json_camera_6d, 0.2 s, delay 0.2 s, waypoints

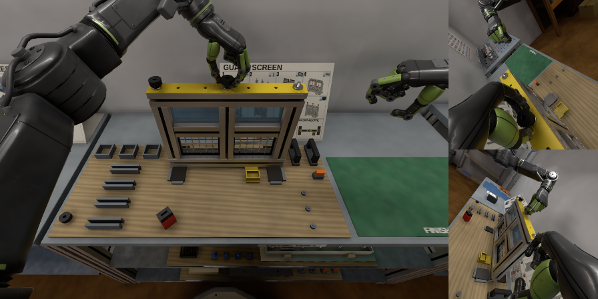R 339 -87 449, -32 53 79, -88 -47 -5, 25, tips 16 19 106, 17 75 108, 6 44 74, -10 40 66, -22 39 59. L 7 -173 511, 1 66 75, -98 -14 13, 25, tips 14 -27 124, 23 -67 125, 6 -66 124, -10 -43 56, -22 -42 51. Base. Head 0 49. Camera 625, 0 -66 -75
{"right": {"position": [0.339, -0.087, 0.449], "rotation": [-0.346, 0.708, -0.616, -0.881, -0.471, -0.045], "gripper": 0.025, "thumb": [0.016, 0.019, 0.106], "index": [0.017, 0.075, 0.108], "middle": [0.006, 0.044, 0.074], "ring": [-0.010, 0.040, 0.066], "little": [-0.022, 0.039, 0.059]}, "left": {"position": [0.007, -0.173, 0.511], "rotation": [-0.187, 0.735, -0.652, -0.982, -0.135, 0.130], "gripper": 0.025, "thumb": [0.014, -0.027, 0.124], "index": [0.023, -0.067, 0.125], "middle": [0.006, -0.066, 0.124], "ring": [-0.010, -0.043, 0.056], "little": [-0.022, -0.042, 0.051]}, "base": [0.000, 0.000, 0.000], "head": [0.000, 0.849]}

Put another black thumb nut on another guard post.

{"right": {"position": [0.339, -0.087, 0.449], "rotation": [-0.348, 0.708, -0.615, -0.882, -0.469, -0.041], "gripper": 0.025, "thumb": [0.016, 0.019, 0.107], "index": [0.017, 0.075, 0.108], "middle": [0.006, 0.044, 0.073], "ring": [-0.010, 0.040, 0.065], "little": [-0.021, 0.039, 0.059]}, "left": {"position": [0.007, -0.173, 0.511], "rotation": [-0.198, 0.735, -0.648, -0.980, -0.148, 0.132], "gripper": 0.034, "thumb": [0.014, -0.023, 0.124], "index": [0.023, -0.071, 0.125], "middle": [0.006, -0.070, 0.124], "ring": [-0.011, -0.043, 0.056], "little": [-0.021, -0.041, 0.051]}, "base": [0.001, 0.000, -0.001], "head": [-0.001, 0.848]}
